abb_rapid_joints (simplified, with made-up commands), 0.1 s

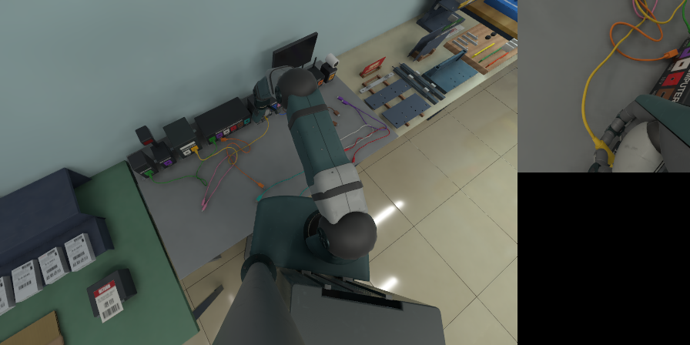R joints -26 71 70 29 -103, 632 235 48, 49 -41 -76, -40 67 -62, 1, tips 18 35 106, 19 57 107, 6 45 63. Torso joints 778. Base. Head 9 69. Camera -4 182 903, 36 5 -93, 15 -99 0
MoveAbsJ [-25.7,71.4,69.8,29.0,-102.6], v10, fine, tool0;
g_MoveTo 0.7;
Set_thumb [17.8,35.0,105.8];
Set_index [18.5,56.6,107.3];
Set_middle [6.5,44.9,62.7];
Set_torso [777.7];
Set_base [0.0,0.0,0.0];
Set_head [8.5,68.8];

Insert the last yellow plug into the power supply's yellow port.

MoveAbsJ [-26.0,74.8,65.0,32.8,-110.9], v200, fine, tool0;
g_MoveTo 0.0;
Set_thumb [17.8,41.0,103.8];
Set_index [19.5,49.6,103.3];
Set_middle [6.5,44.7,62.8];
